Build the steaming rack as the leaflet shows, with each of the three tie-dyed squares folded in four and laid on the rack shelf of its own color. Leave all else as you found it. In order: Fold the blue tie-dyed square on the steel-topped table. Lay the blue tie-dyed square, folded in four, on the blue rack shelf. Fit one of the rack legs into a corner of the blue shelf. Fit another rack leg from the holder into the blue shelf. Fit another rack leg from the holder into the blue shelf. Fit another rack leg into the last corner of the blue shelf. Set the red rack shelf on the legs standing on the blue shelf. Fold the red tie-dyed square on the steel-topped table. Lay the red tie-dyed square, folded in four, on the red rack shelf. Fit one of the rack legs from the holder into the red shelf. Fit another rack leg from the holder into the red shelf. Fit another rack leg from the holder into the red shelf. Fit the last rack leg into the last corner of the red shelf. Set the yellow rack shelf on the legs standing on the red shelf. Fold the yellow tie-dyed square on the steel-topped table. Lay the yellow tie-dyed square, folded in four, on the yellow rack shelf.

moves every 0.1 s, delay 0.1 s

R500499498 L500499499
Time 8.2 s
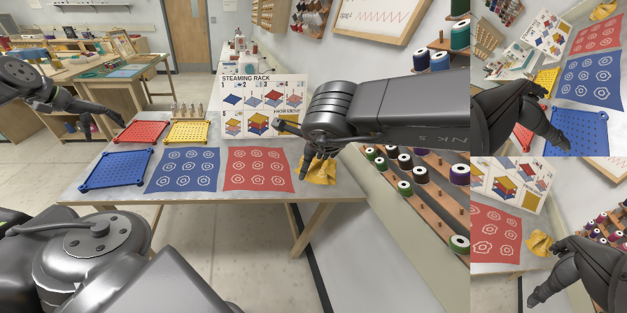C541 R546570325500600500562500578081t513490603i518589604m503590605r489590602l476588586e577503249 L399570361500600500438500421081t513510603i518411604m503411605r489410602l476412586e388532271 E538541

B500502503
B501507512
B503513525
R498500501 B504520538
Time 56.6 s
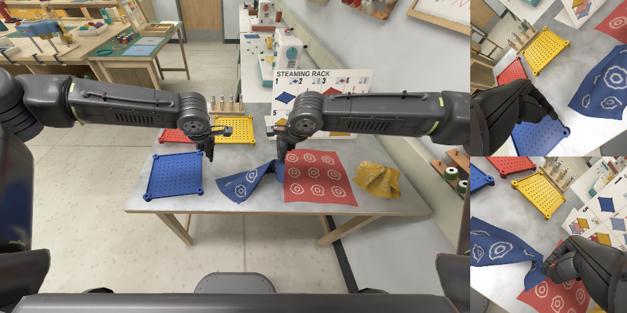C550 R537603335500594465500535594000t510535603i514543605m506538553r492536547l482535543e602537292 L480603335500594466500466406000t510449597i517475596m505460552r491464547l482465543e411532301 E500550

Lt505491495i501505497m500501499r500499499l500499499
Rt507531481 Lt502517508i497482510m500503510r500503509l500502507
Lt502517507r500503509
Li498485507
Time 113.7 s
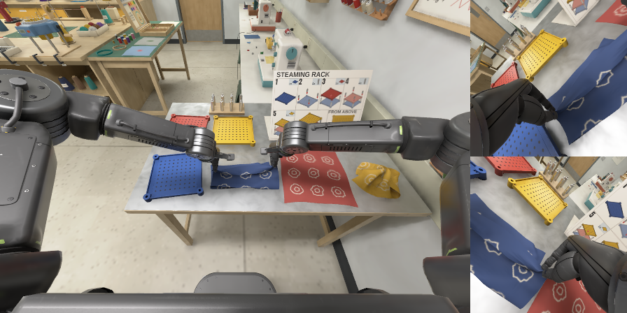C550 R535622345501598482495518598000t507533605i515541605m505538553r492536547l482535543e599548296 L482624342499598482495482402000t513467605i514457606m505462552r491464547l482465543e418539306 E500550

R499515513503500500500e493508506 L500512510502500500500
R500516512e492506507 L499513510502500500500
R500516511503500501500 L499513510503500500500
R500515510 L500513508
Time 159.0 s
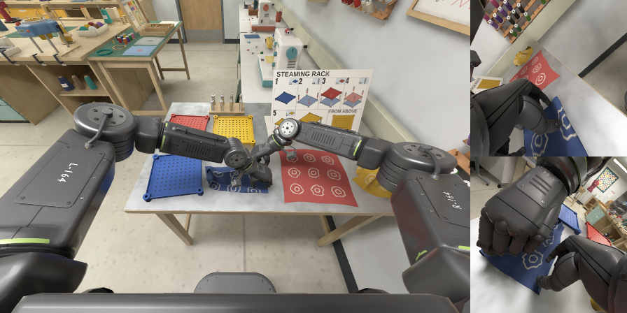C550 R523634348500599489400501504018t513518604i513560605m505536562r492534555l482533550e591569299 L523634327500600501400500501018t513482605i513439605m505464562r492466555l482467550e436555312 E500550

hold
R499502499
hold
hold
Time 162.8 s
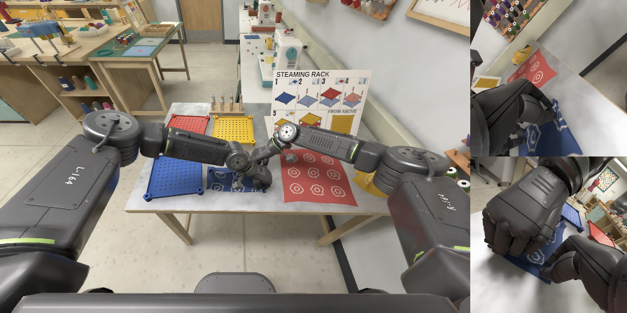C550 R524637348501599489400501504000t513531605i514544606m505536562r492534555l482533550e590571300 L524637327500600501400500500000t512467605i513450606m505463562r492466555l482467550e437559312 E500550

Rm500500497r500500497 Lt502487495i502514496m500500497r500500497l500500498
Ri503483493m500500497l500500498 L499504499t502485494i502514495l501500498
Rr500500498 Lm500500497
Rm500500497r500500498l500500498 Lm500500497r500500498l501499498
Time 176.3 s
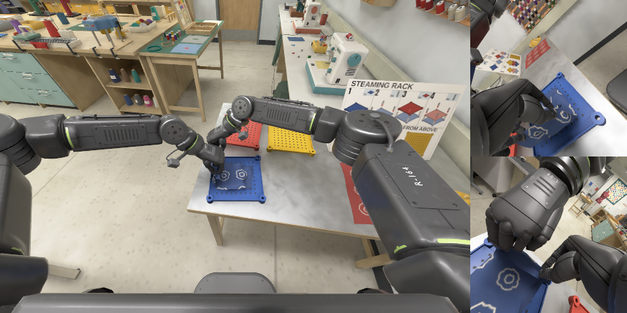C550 R484614350500599490400500504000t513530605i514542605m505538553r492536547l482535543e565558311 L484614329500600500400500501000t512465605i514453605m506462553r491464547l482465543e399549296 E500550

R507503498e504503499 L508503499
R516501499e511501498 L517501499
R523500499 L524500499
R527500499 L527500498
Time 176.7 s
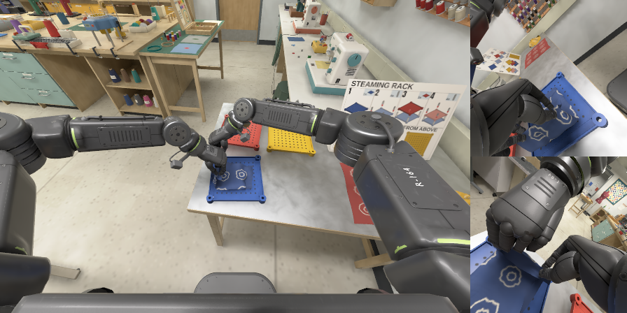C550 R486615350500600490400500504000t513530605i514542605m505538553r492536547l482535543e567559311 L486615329500600500400500501000t512465605i514453605m506462553r491464547l482465543e401549297 E500550

R528501499 L527501498
R526503498 L525503499
R523505498 L523505499e520501512
R521509499 L521509499e519503511
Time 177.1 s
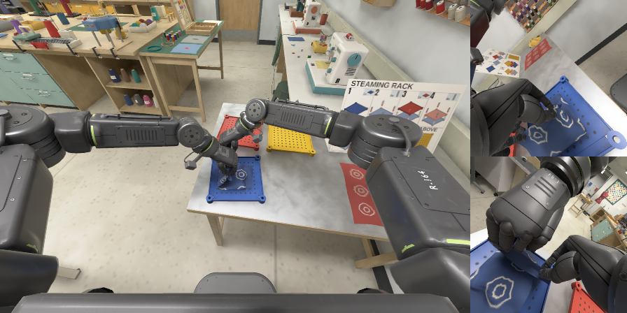C550 R496616350500600490400500504000t513530605i514542605m505538553r492536547l482535543e575559308 L496616329500600500400500500000t512465605i514453605m506462553r491464547l482465543e409549302 E500550

R520512499 L520512498e518505510
R518515499 L518515499e518506510
R517516499e505507498 L517516499e518508508
R515517499e506509496 L515517499
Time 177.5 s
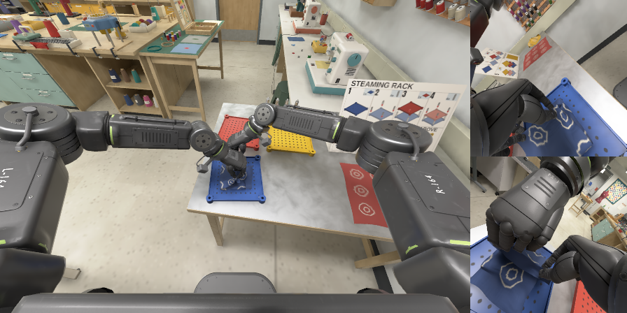C550 R502620350500600490400500504000t513530605i514542605m505538553r492536547l482535543e579561307 L502620329500600500400500501000t512465605i514453605m506462553r491464547l482465543e413550305 E500550

R514517499e506508496 L514517498
R512517499 L512517498
R510515499500500500500 L510516499
R507513499 L507513499
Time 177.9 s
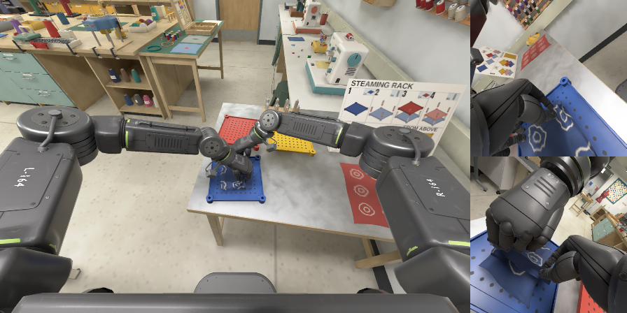C550 R506626350500599490400500504000t513530605i514542605m505538553r492536547l482535543e581564306 L506626329500600500400500501000t512465605i514453605m506462553r491464547l482465543e418553307 E500550

R505510499 L504509499
hold
L501502498
hold
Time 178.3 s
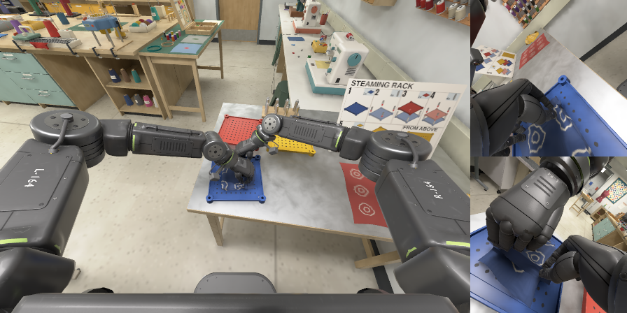C550 R508629350500599490400500504000t513530605i514542605m505538553r492536547l482535543e581566305 L508629329500600500400500501000t512465605i514453605m506462553r491464547l482465543e421556308 E500550

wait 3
R501500498 L501500499
R502501498
R503502498 L503502499
R504503498 L504503499
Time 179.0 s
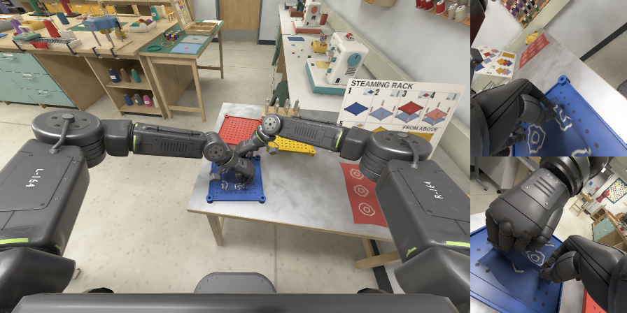C550 R508629350500599490400500504000t513530605i514542605m505538553r492536547l482535543e582566305 L508629329500600500400500501000t512465605i514453605m506462553r491464547l482465543e421556308 E500550

R506505498 L505505499
R507505498 L505505499
R506505498 L505505498
R505504498 L505504498
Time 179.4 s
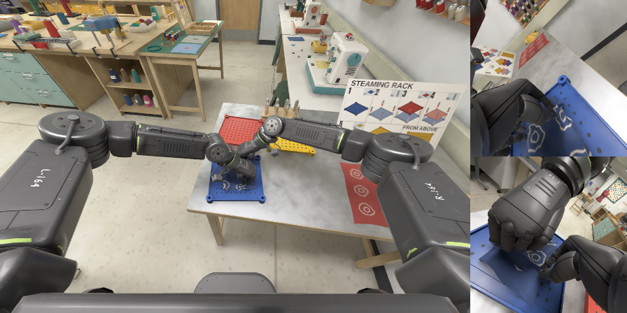C550 R510631349500599490400500504000t513530605i514542605m505538553r492536547l482535543e583567304 L510631329500600500400500501000t512465605i514453605m506462553r491464547l482465543e423557308 E500550

R504504498 L504503498
R503502499 L502502499
L501501499
hold
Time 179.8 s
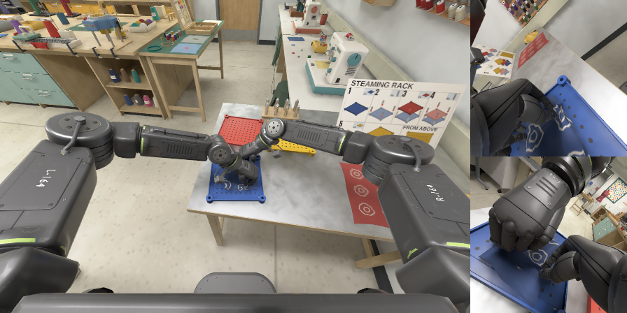C550 R512633349500599490400500504000t513530605i514542605m505538553r492536547l482535543e584568304 L511632329500600500400500501000t512465605i514453605m506462553r491464547l482465543e424558309 E500550

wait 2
Rt501513496i502489496r500500501 Lt501491496i501508497m500500501r500500501
Rt500503498i500500499m500499504r500499503l501499502 Lt501501499i500500499m500500503r500500503l500500502
Rt499493499i498514501m500500505r500498507l501499505 Lt501512500i499491500m500502506r500502507l501503504
Rt499489499i498518500m500498507r500499505l500499506 Lt500515500i498488500m500503506r500501505l501502506
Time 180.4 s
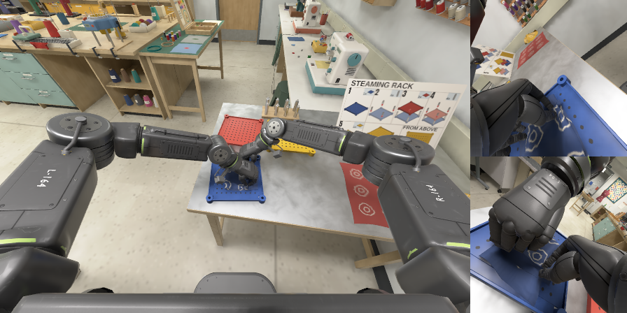C550 R512633349500599490400500504000t513529605i515543605m505537555r492535549l482534544e584568304 L511633329500600500400500501000t513467604i514453604m506462555r491465549l482465544e424558309 E500550

Rt499488500i498518499m500500506l500499504 Lt500514500i499488501m500501506
Rt500493500i499509499m500500502r500500502l500499502 Li499494501r500500502l500500503
Rm500500502l500500501 Lt500503500m500499503
Rm500500501r500500502l500500501 Lr500500502
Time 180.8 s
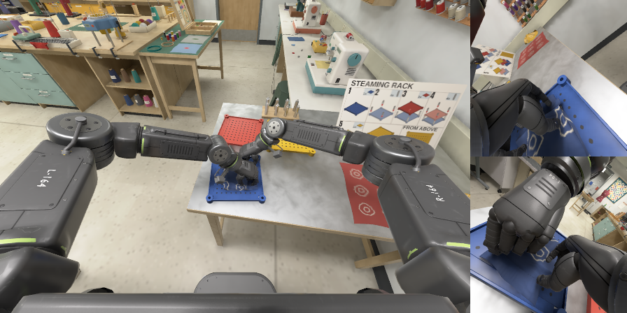C550 R512633349500599490400500504017t512519604i512560605m505537561r492534554l482533549e584568304 L511633329500600500400500501017t513481604i513440606m506464561r491466554l482467549e424558309 E500550

hold
Rr500500501 Lr500500501
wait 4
R500498499 L500498499
R501494499500501500500 L500494498500499500500
R501487499 L500487498e498490500
R502479498500502500500 L499479498500498500500e497486500
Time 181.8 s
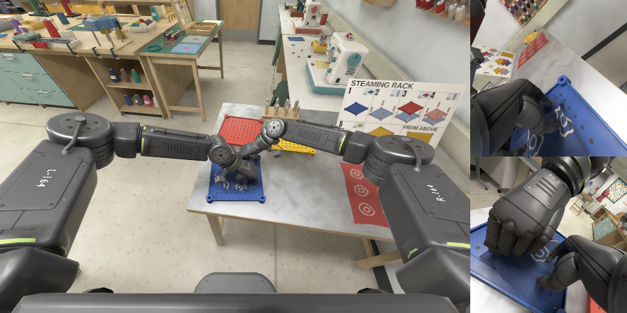C550 R512632349500599490400500504017t512518604i512560605m506536562r492534555l482533550e584567303 L511632329500600500400500500017t513482604i512440606m506464563r491466555l482467550e424558309 E500550

R504474498500503500500 L498474498500497500500e494483499
R505471498500503500500 L497471497500496500500e493481499
R507471498500507500500 L495472497500494500500e492478497
R509473497501512500500 L494474498500489500500e493476497
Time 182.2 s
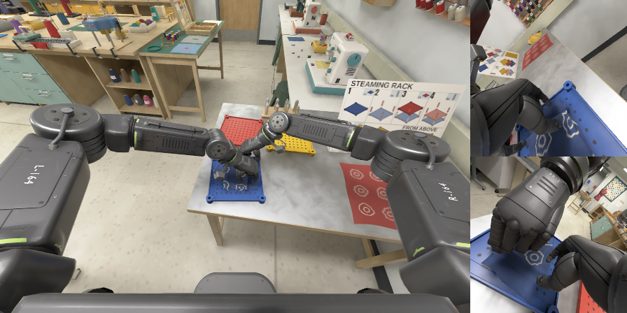C550 R513625349499599490400500507017t512518604i512560605m506536562r492534555l482533550e587563303 L511624329500600500400500497017t513482604i512440606m506464563r491466555l482467550e422552308 E500550

R511476496501516499500 L491476499499485500500e491472495
R514478495502519499500 L489477500499482500500
R517479494502519499500 L486478501500482500500
R520479494502520499500e523477485 L483479502500482500500
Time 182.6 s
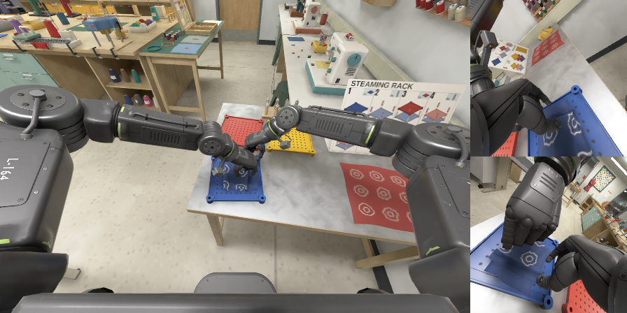C550 R517616348499600492403501523017t512518604i512560605m506536562r492534555l482533550e594556300 L508616328500600500402500482017t513482604i512440606m506464563r491466555l482467550e419542307 E500550

R523480493502520499500 L480481503500482500500
R525481492502520498500 L477482505500481500500
R527483491502519499500 L474483506500481500500
R530484490502519499500 L472484507500481500500
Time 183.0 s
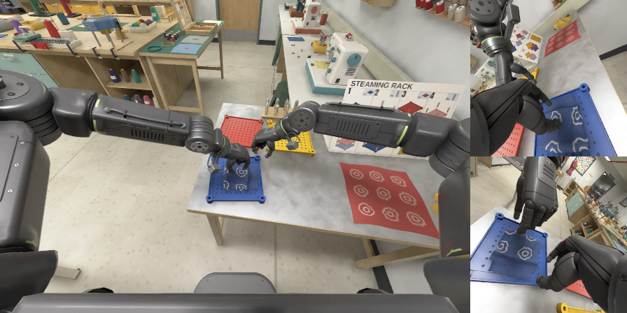C550 R524610346498600495411501546017t512518604i512560605m506536562r492534555l482533550e603549294 L502609330500600500408500461017t513482604i512440606m506464563r491466555l482467550e414536303 E500550

R533486489502519499500 L469486508500482500500
R535488488501520498500 L467488508500482500500
R536490489501519498500 L467491508500483500500
R535492489501518499500 L467493509500483501500e481497485
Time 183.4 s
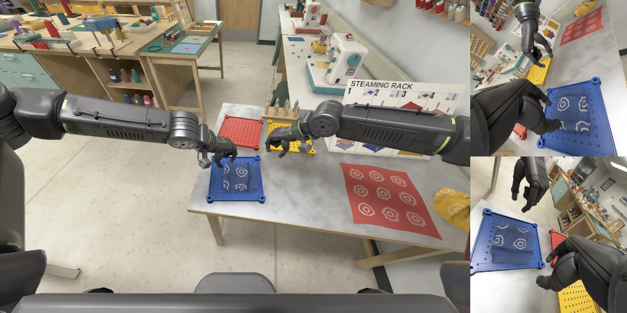C550 R535605343499600498424500565017t512518604i512560605m506536562r492534555l482533550e611546285 L491605333501600500419500441017t513482604i512440606m506464563r491466555l482467550e405535298 E500550

R531495490501515499500e517498475 L471495508500486501500e485497487
R524497492501511499500 L478497506500490501500
R515498495501507499500 L485498503500494500500
R507499497 L492499501500497500500
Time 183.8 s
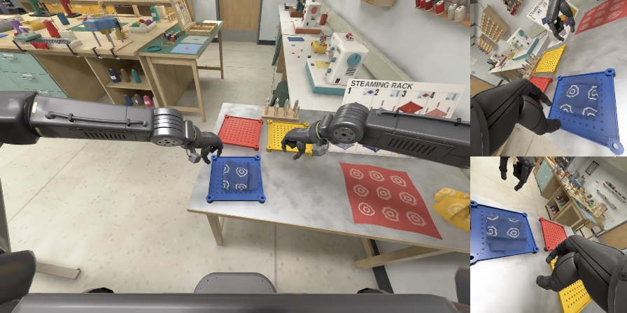C550 R546602341499600499438500578017t512518604i512560605m506536562r492534555l482533550e618545275 L481602336500600500430500428017t513482604i512440606m506464563r491466555l482467550e399534293 E500550

hold
hold
hold
hold
B500504495
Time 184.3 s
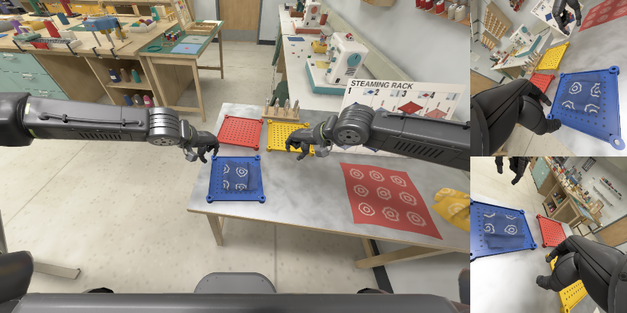C550 R548602340500600500440500580017t512518604i512560605m506536562r492534555l482533550e619545274 L479602337500600500432500426017t513482604i512440606m506464563r491466555l482467550e397534292 E500550

B499512486
B498521475
B498530466
B498538457
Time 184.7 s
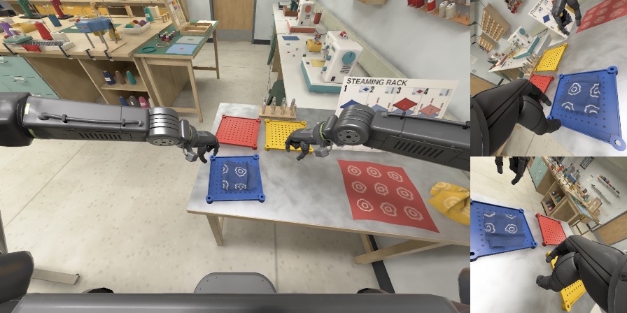C550 R548602340499600500440500580017t512518604i512560605m506536562r492534555l482533550e618545274 L479602336500600500432500427017t513482604i512440606m506464563r491466555l482467550e396534292 E500550

B498544448
B498550440
B498556433
B499561428
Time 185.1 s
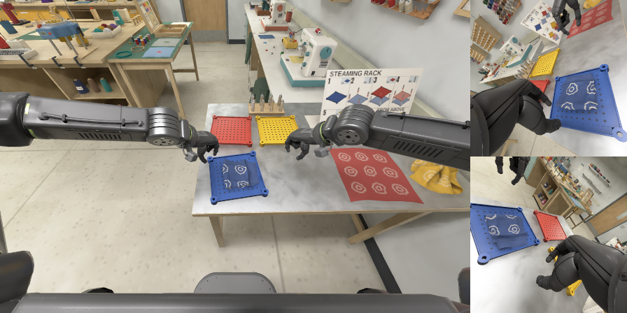C550 R548602340500600500440500580017t512518604i512560605m506536562r492534555l482533550e618545274 L479602337500600500432500427017t513482604i512440606m506464563r491466555l482467550e397534292 E500550

B499565424
B499568421
B498569419
B499568419
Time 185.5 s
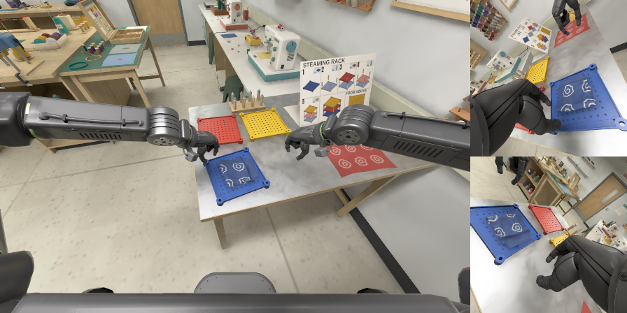C550 R548602340500600500440500580017t512518604i512560605m506536562r492534555l482533550e619545274 L479602337500600500432500427017t513482604i512440606m506464563r491466555l482467550e397534293 E500550

B499567420
B499566423
L500500500 B498563427
B498558432
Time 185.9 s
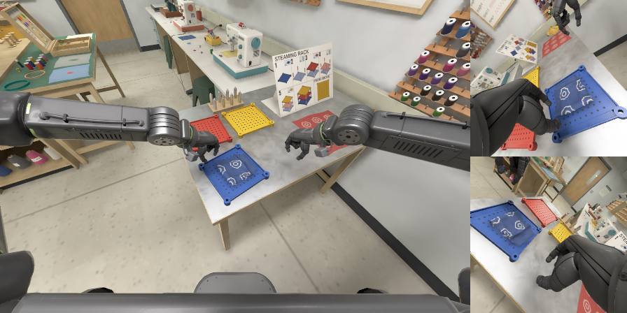C550 R548602340500600500440500580017t512518604i512560605m506536562r492534555l482533550e619545274 L480602337500600500432500427017t513482604i512440606m506464563r491466555l482467550e398534293 E500550

B498552438
B498546445
B498540453
B499532462
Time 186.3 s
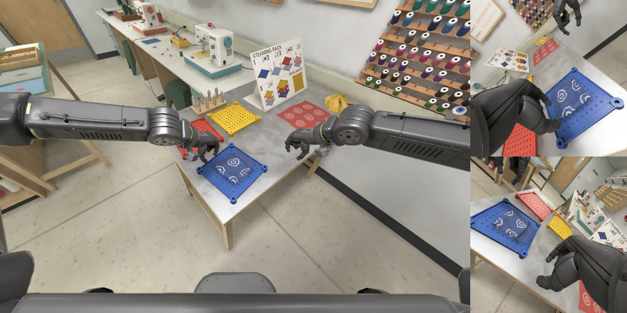C550 R548602340500600500440500580017t512518604i512560605m506536562r492534555l482533550e619545274 L480602337500600500432500427017t513482604i512440606m506464563r491466555l482467550e398534293 E500550

B499524472
B499515482
B499507492
B500505494
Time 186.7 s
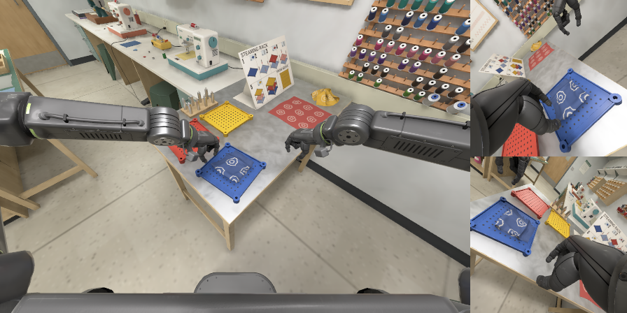C550 R549602340500600500440500580017t512518604i512560605m506536562r492534555l482533550e620545274 L480602337501600500432500427017t513482604i512440606m506464563r491466555l482467550e399534292 E500550

B501511488
B503520478
B504529468
B505537458
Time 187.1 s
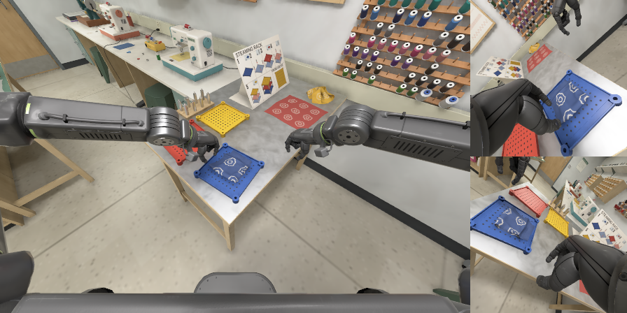C550 R548602340499600500440500580017t512518604i512560605m506536562r492534555l482533550e617545274 L479602337500600500432500427017t513482604i512440606m506464563r491466555l482467550e396534293 E500550

B507544450
B508550442
B509556435
B510561430
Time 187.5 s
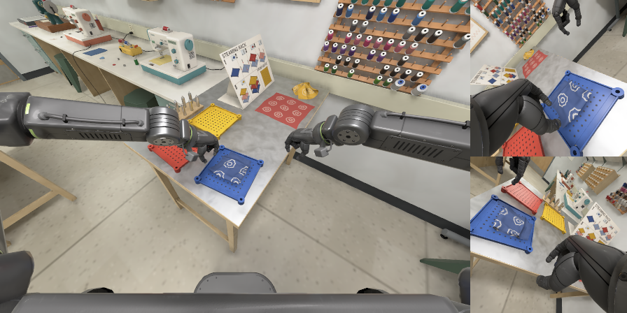C550 R548602340500600500440500580017t512518604i512560605m506536562r492534555l482533550e618545274 L479602337500600500432500427017t513482604i512440606m506464563r491466555l482467550e397534293 E500550

B512565426
B512568423
B513569421
B513569420
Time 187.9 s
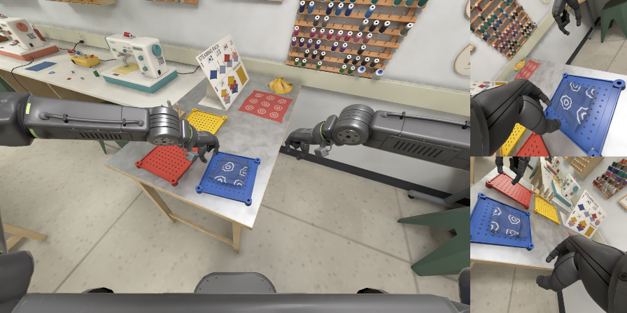C550 R548602340500600500440500580017t512518604i512560605m506536562r492534555l482533550e619545274 L479602337500600500432500427017t513482604i512440606m506464563r491466555l482467550e397534293 E500550

B513569421
B512567423
B511564426
B510560431
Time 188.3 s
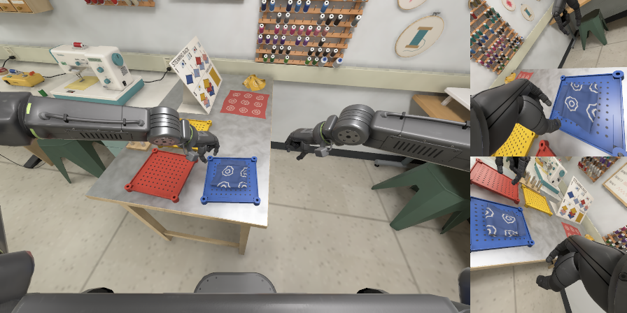C550 R548602340500600500440500580017t512518604i512560605m506536562r492534555l482533550e619545274 L480602337500600500432500427017t513482604i512440606m506464563r491466555l482467550e398534293 E500550

B509556437
B508550444
B507543451
B505535460
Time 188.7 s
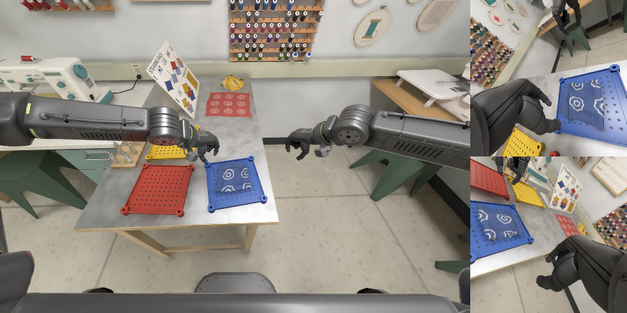C550 R548602340500600500440500580017t512518604i512560605m506536562r492534555l482533550e619545274 L480602337500600500432500427017t513482604i512440606m506464563r491466555l482467550e398534293 E500550

B503527469
B502519478
B502510488
hold
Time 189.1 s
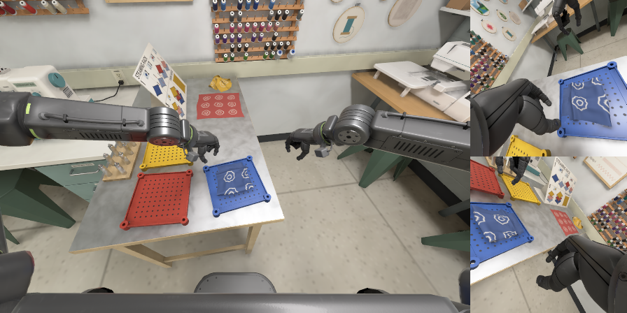C550 R549602340500600500440500580017t512518604i512560605m506536562r492534555l482533550e620545274 L480602337500600500432500427017t513482604i512440606m506464563r491466555l482467550e398534292 E500550

hold
hold
hold
hold
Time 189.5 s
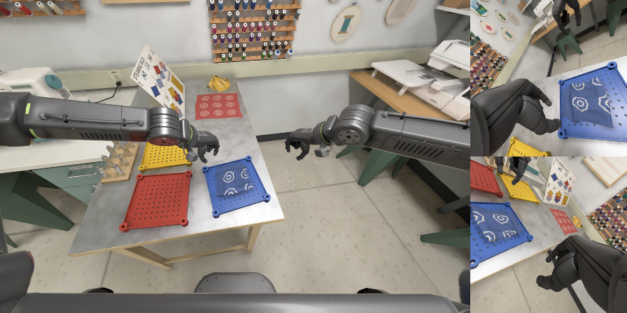C550 R548602340500600500440500580017t512518604i512560605m506536562r492534555l482533550e619545274 L479602337500600500432500427017t513482604i512440606m506464563r491466555l482467550e397534292 E500550

hold
hold
hold
E508501
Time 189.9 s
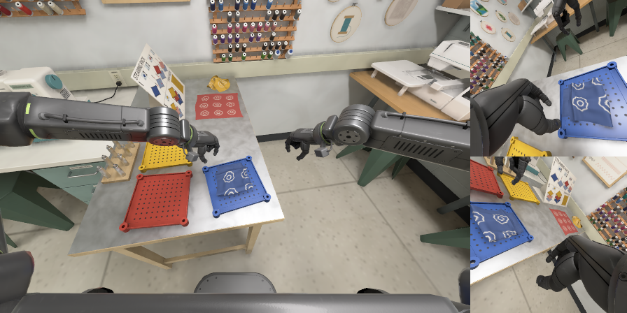C550 R548602340500600500440500580017t512518604i512560605m506536562r492534555l482533550e619545274 L480602337500600500432500427017t513482604i512440606m506464563r491466555l482467550e398534292 E500550

E531503
E558506
E575507
E569507
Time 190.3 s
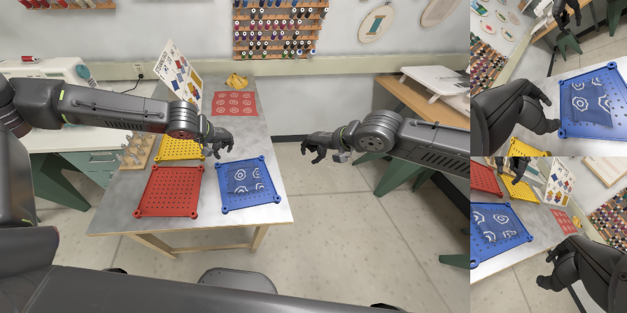C551 R563602332500600500452500588017t512518604i512560605m506536562r492534555l482533550e624544256 L495602339500600500422500437017t513482604i512440606m506464563r491466555l482467550e407534307 E508551

E545504
hold
hold
hold
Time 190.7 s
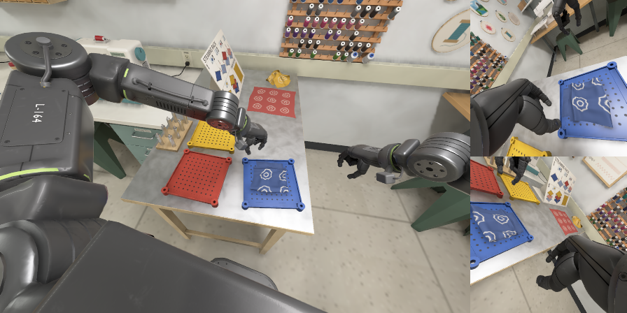C552 R582602318500600500470500595017t512518604i512560605m506536562r492534555l482533550e626544232 L516602338500600500411500454017t513482604i512440606m506464563r491466555l482467550e424533324 E520552

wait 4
Lt500504501i501494501m499500505
Lt500514501i501486501m499496520
Lt500523500i504478500m497471539
Lt500524498i505480498m499450536
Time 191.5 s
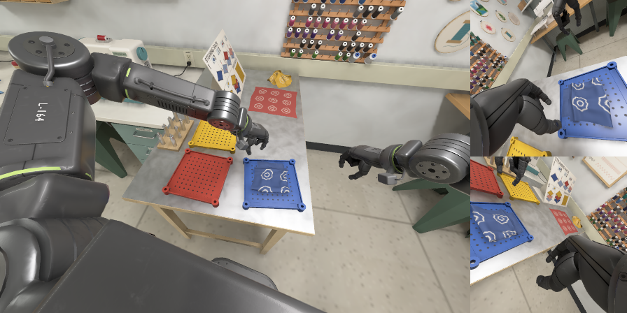C552 R582602317500600500471500596017t512518604i512560605m506536562r492534555l482533550e626544231 L516602338500600500411500454025t513486605i513434607m505464569r491466555l482467550e424533324 E520552

Lt500517498i505485497m499457522
Li504493498m503471504
Lm502488499
hold
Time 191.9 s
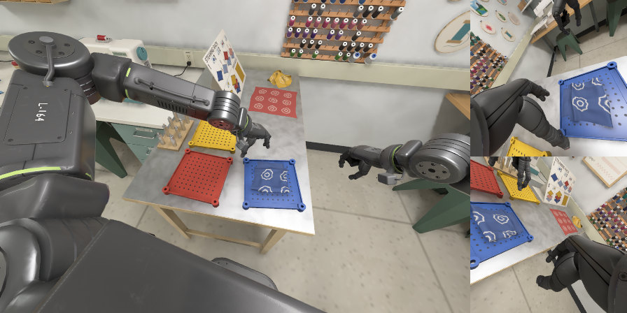C552 R582602317500600500471500596017t512518604i512560605m506536562r492534555l482533550e626544231 L516602338500600500411500454081t512509604i518415606m504417606r491466555l482467550e424533324 E520552

hold
hold
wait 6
L493498500500498500500t500491501i500504500m500505500
L485497501500495500500t500486501i500510500m500511500
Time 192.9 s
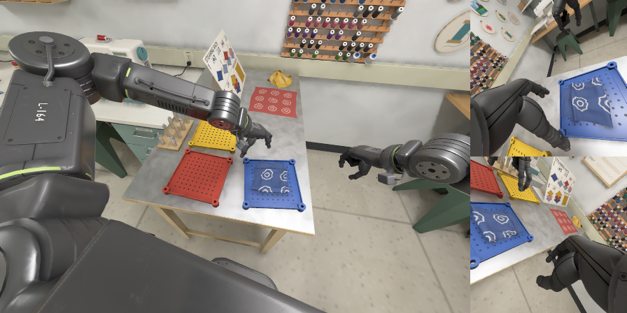C552 R582602317500600500471500596017t512518604i512560605m506536562r492534555l482533550e626544231 L516602338500600500411500454081t513510603i520413605m505411605r491466555l482467550e424533324 E520552

L472495504500490500500t500485501i500511500m500513500
L461494506500486500500t500488500m500513500
L453493508500484500500t500487500i500508499m500512500
L448493510500482500500t500488500i500511500m500512500e459505475
